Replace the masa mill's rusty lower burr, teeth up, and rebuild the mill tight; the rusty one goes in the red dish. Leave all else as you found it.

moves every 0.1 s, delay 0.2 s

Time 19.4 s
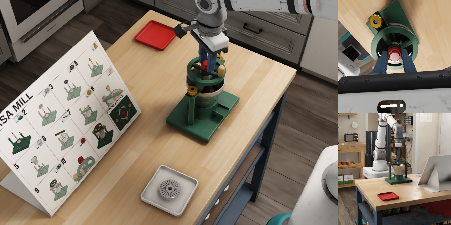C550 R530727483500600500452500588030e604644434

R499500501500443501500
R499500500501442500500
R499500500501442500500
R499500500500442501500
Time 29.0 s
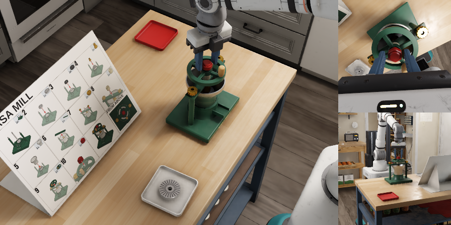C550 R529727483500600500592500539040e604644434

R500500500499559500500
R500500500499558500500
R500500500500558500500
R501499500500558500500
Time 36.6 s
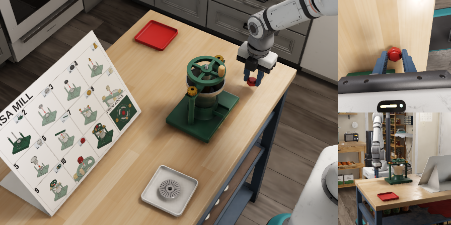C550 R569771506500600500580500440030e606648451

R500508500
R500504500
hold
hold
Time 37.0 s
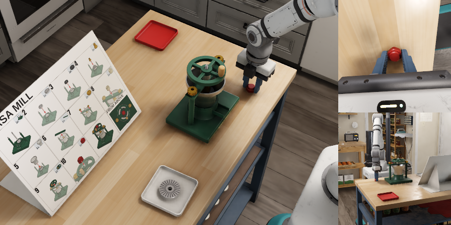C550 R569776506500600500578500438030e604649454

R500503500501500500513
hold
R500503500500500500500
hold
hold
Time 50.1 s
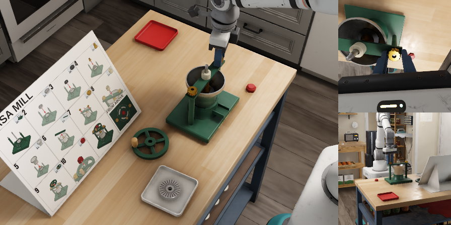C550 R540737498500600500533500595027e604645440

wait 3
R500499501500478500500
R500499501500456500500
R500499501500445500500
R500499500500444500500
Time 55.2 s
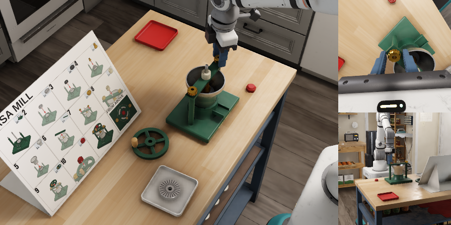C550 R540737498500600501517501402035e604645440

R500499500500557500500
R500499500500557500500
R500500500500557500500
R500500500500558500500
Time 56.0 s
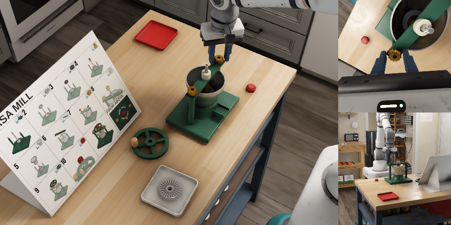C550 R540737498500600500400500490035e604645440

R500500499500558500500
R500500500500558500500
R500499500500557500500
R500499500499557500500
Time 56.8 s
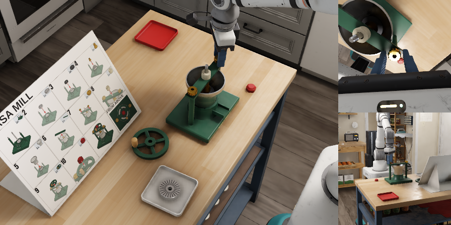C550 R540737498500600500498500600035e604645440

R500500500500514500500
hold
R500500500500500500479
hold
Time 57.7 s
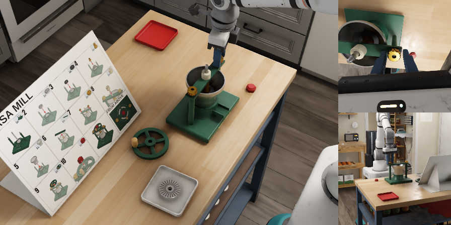C550 R540737498500600500538500592035e604645440

hold
hold
hold
R500499500500477500500
R500499500501455500500
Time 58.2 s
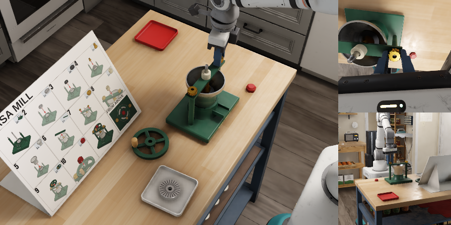C550 R540737498500600500538500592026e604645440

R500499500501444500500
R500499500501444500500
R500499500501444500500
R500499500501444500500
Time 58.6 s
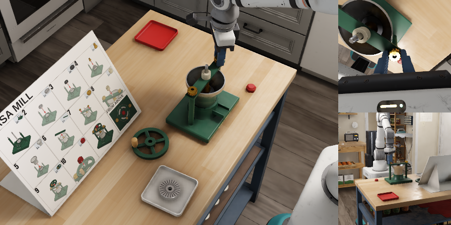C550 R540737498500600500478500598026e604645440

R500499500501443500500
R500499500501443501500
R501499500501444501500
R501499499501444500500
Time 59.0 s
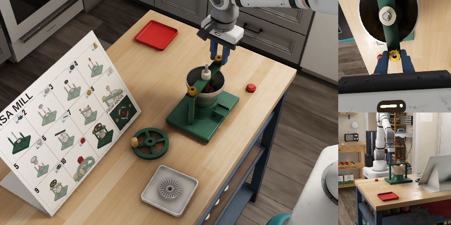C550 R540737498500600500414500552026e604645440

R501499499501443500500
R501499499500443500500
R501499500500444500500
R501499500500444500500
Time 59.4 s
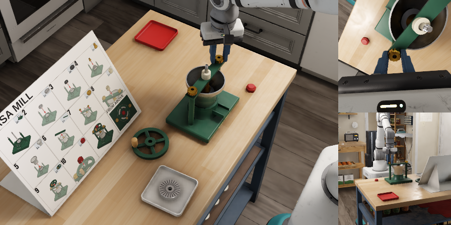C550 R540737498500600500403500474026e604645440

R501499500500444500500
R501499500500444500500
R502499500501443500500
R502499500501443500500
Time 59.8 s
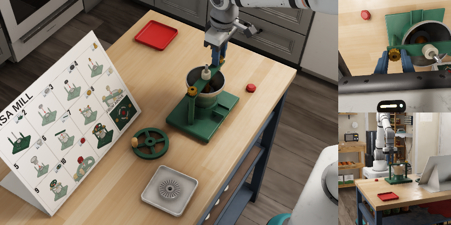C550 R540737498500600500452500412026e604645440

R502499500501444500500
R502499500501444500500
R502499500501443500500
R502499501501443500500
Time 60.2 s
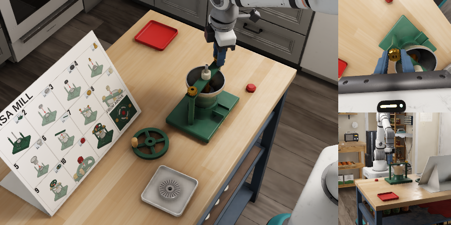C550 R540737498500600500530500405026e604645440

R502499501501444500500
R501499501501444500500
R501499501501444501500
R501499501501443501500
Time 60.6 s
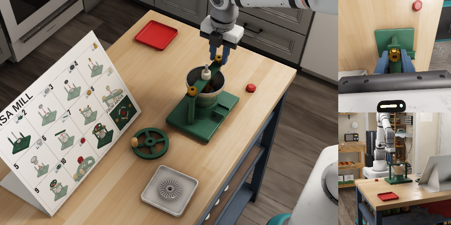C550 R540737498500600499590499456026e604645440

R501499501501443501500
R501499501501446501500
R501499501501461501500
R501499501501477501510
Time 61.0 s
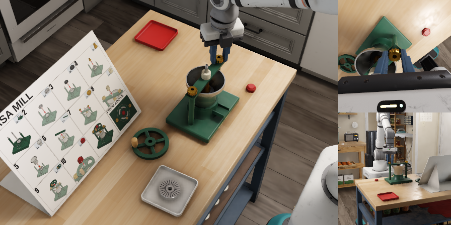C550 R540737498501600500594500534026e604645440

R501499501500490501509
R501499501500496500500
hold
hold
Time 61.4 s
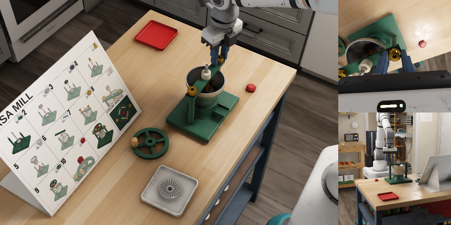C550 R540737498500600500579500561031e604645440

hold
R500500500
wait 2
R500500500500523500500
R500500500500546500500
R500500500500557500500
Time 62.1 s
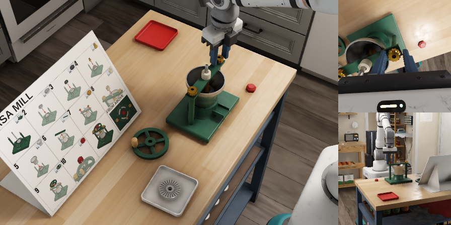C550 R540737498500600500579500562035e604645440

R500500500500557500500
R500500500500558500500
R500500499500558500500
R500500499499557500500
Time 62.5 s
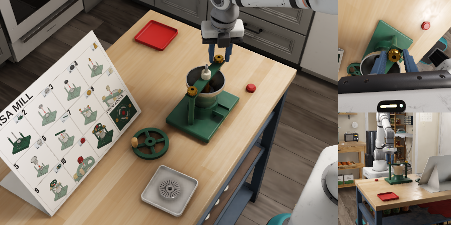C550 R540737498500600500600500494035e604645440

R500499500499557500500
R500499501500558500500
R500500500500558500500
R500500499500557500500
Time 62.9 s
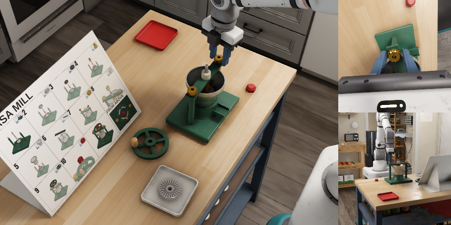C550 R540737498500600500564500423035e604645440

R501500500500557500500
R500500500499557500500
R500500500499558500500
R500500500500558500500
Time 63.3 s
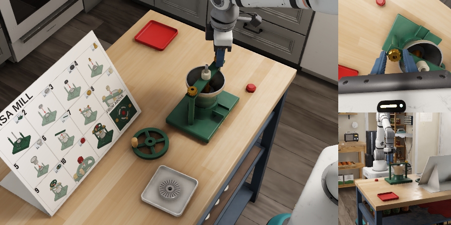C550 R540737498500600501487501401035e604645440

R500500500500557500500
R500499500500557500500
R500500500499557500500
R500500500500558500500
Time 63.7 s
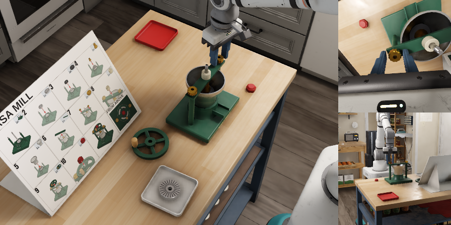C550 R540737498500600500418500442035e604645440

R501500500500558500500
R500499500500557501500
R500500500500557501500
R500500500499557500500
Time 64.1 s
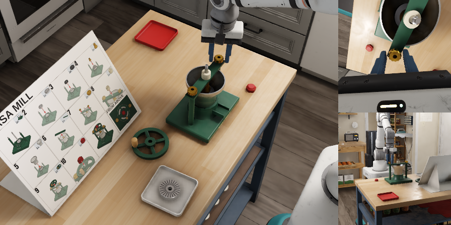C550 R540737498501600500402500521035e604645440

R500500500499558500500
R500500500500558500500
R500499500500557500500
R500499499500557500500
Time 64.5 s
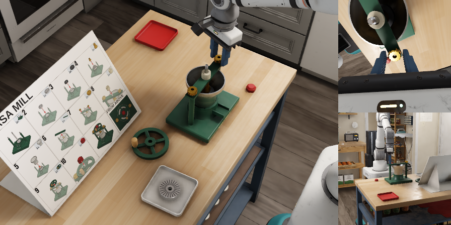C550 R540737498500600500449500586035e604645440

R500500500500554500500
R500500500500535500500
hold
hold
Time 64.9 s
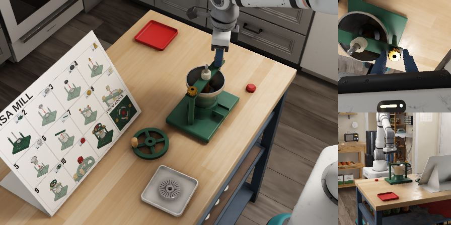C550 R540737498500600500527500596035e604645440

R500500500500500500479
hold
hold
hold
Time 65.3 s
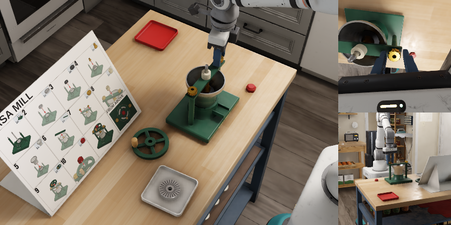C550 R540737498500600500538500593035e604645440

hold
hold
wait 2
R501500500500477500500
R501500500500455500500
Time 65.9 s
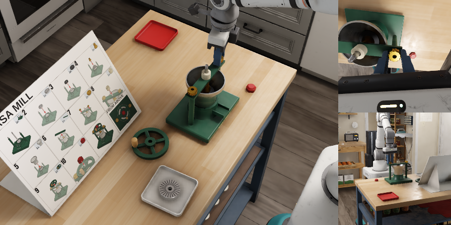C550 R540737498500600500538500592026e604645440

R501500500500445500500
R501500500500444500500
R501500500501443500500
R501500500501443500500
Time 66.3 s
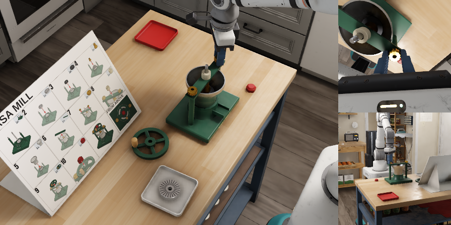C550 R540737498500600500479500598026e604645440

R501500500501443500500
R501500500501444500500
R501500500501444500500
R501500500501444500500
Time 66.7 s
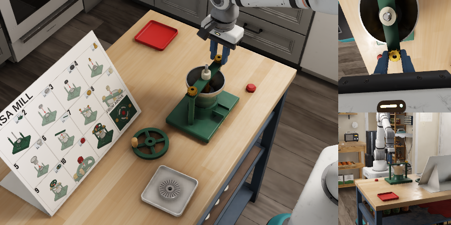C550 R540737498500600500414500552026e604645440

R501500500500443500500
R501500500500443500500
R501500500501443500500
R501500500501444500500
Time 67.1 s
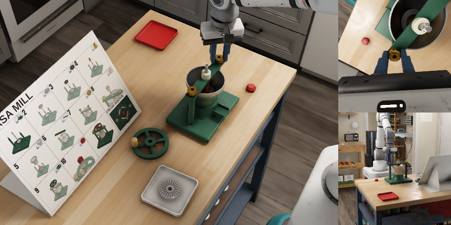C550 R540737498500600500403500474026e604645440

R501500500500444500500
R501500500500444500500
R501500500501443500500
R501500500501443500500
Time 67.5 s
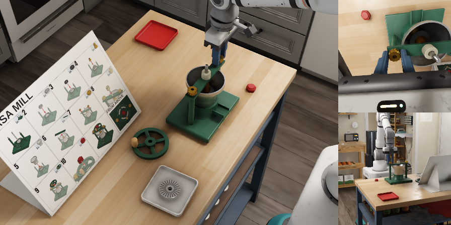C550 R540737498500600500452500412026e604645440

R501500500501443500500
R501500500501444500500
R501500500501444500500
R501500500501444500500
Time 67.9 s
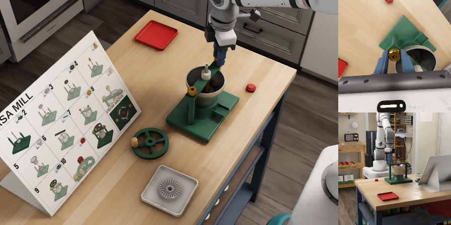C550 R540737498500600500530500405026e604645440

R501500500501443500500
R501500500501443500500
R501500501501444501500
R501500501501444501500
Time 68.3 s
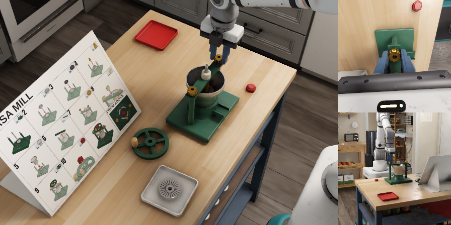C550 R540737498500600500590499456026e604645440

R501500501501443501500
R501500501501446500500
R501500501501460500500
R501500500500476501510
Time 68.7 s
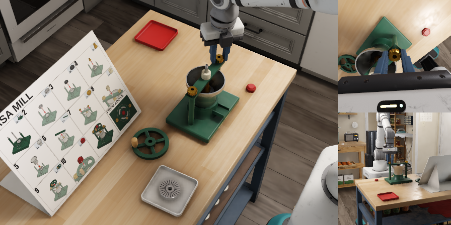C550 R540737498500600500594500534026e604645440

R501500500500490501509
R500500501501497500500
hold
R500500500500504500500
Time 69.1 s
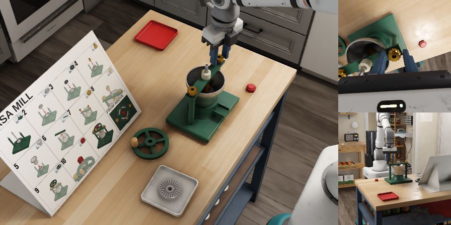C550 R540737498500600500579500561035e604645440

R501499500500522500500
R500499500500542500500
R499500499500552500500
R500500499499554500500
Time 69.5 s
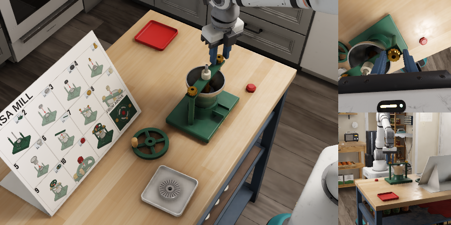C550 R540736498500600500590500544035e604645440

R501500500499555500500
R500500501500555500500
R500500500500555500500
R500500499500555500500
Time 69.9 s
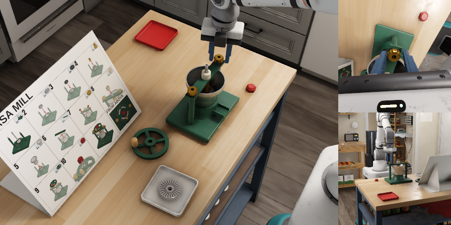C550 R540736498500600500595500468035e604645440

R500500500500555500500
R500500500500555500500
R500500500499555500500
R500499500499555500500
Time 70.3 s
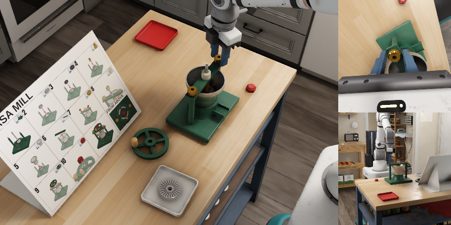C550 R540737498500600500545500410035e604645440

R500500500500555500500
R500500500500554500500
R500500500500554500500
R500499500499555500500
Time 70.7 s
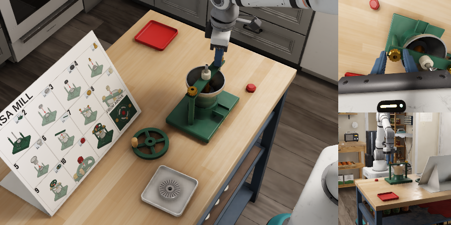C550 R540737498500600500468501405035e604645440

R500500500499555500500
R501500500500555500500
R501500500500555500500
R500499500500555500500
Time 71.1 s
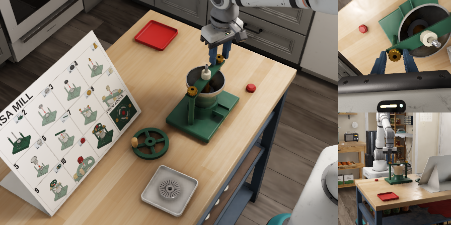C550 R540737498500600500410500455035e604645440

R500500500500555500500
R500500500500554501500
R500500500500554501500
R500499500499551500500
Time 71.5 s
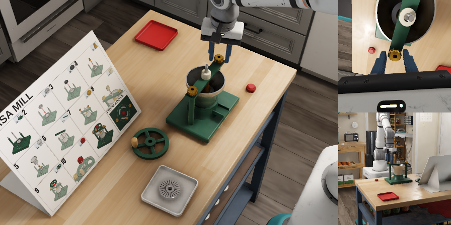C550 R540737498500600500405500532035e604645440

R500500500499533500500
R500500500500513500500
hold
R500500499500500500479
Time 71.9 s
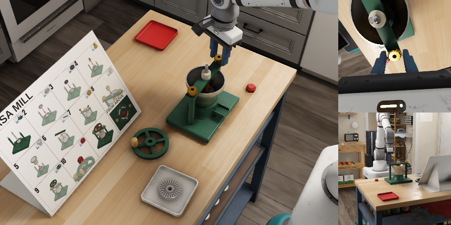C550 R540737498500600500438500579035e604645440

hold
R500500500
hold
hold
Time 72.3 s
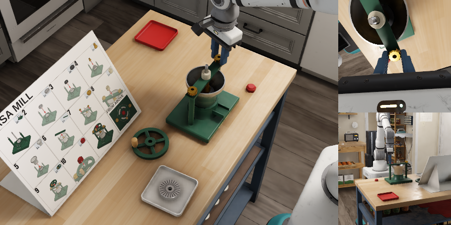C550 R540737498500600500439500579026e604645440

hold
R500500500500477500500
R500499500501453500500
R500499500501442500500
R501499500501442500500
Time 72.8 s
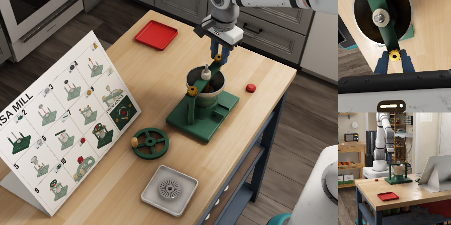C550 R540737498500600500424500565026e604645440

R501499500500442500500
R501499500500441500500
R501499500501441500500
R501500500501442500500
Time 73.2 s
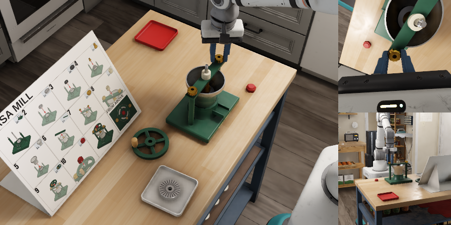C550 R540737498500600500401500487026e604645440

R501500500501442500500
R501500500500441500500
R501499500501441500500
R501499500501441500500
